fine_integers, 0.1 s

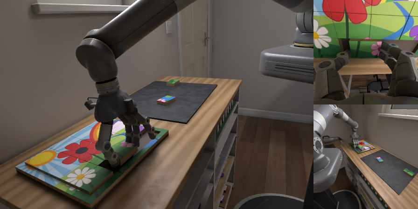R 209 661 50, -9 -9 -99, 46 -89 4, 76, tips 0 -52 176, 30 46 178, 0 47 178, -30 94 176. Base. Camera -306 838 385, 81 -46 -36, -52 -85 -8
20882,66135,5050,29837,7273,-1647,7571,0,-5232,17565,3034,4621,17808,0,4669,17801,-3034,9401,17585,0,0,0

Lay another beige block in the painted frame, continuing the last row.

20933,66227,4408,29845,7282,-1630,6105,0,-2581,17177,3034,2557,17507,0,2589,17502,-3034,9409,17578,-2,1,0
